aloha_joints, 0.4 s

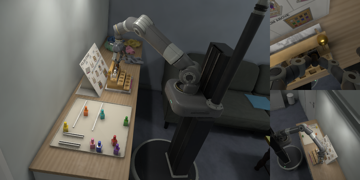R joints 25 56 -46 76 18 73 32, 453 -535 956, -4 -5 -100, -60 -80 7, 13, tips 0 -20 176, 30 96 176, 0 16 178, -30 95 176. Torso joints 797. Base. Camera 558 920 1687, -16 -81 -57, -99 10 13
[0.444, 0.980, -0.802, 1.335, 0.306, 1.277, 0.561, 0.08, 0.000, -0.020, 0.176, 0.030, 0.096, 0.176, 0.000, 0.016, 0.178, -0.030, 0.095, 0.176, 0.797, 0.000, 0.000, 0.000]

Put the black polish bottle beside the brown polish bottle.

[0.372, 0.896, -0.859, 1.397, 0.266, 1.327, 0.552, 0.16, 0.000, -0.025, 0.176, 0.030, 0.113, 0.166, 0.000, 0.023, 0.178, -0.030, 0.115, 0.165, 0.798, 0.000, 0.000, 0.000]
